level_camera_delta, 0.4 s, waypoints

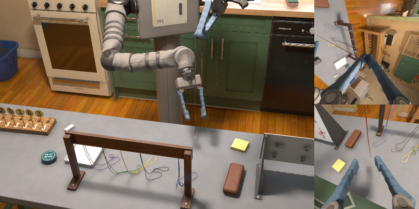R 103 986 1237, 15 69 -71, -98 0 -21, 50. L 112 602 1185, -46 59 -67, -33 -81 -48, 0. Camera 1965, -3 60 80, 100 5 0

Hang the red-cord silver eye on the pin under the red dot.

R500530470500526500480 L496500502500469500500
